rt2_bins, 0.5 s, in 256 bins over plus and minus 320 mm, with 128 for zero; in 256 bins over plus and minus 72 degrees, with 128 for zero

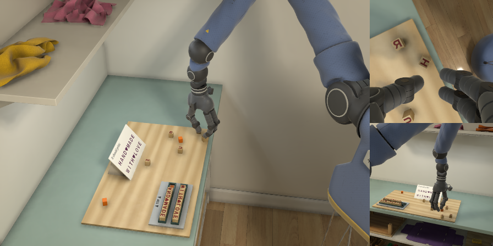R 319 -712 881, -10 4 -99, -44 89 8, 22, tips 0 -23 176, 15 21 178, -15 22 178. Base. Camera 1017 576 1920, -36 -74 -57, -90 43 1

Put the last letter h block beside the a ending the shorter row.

0 121 121 120 127 129 120 218 128 128 128 128 128 128 128 128 128 128 128 128
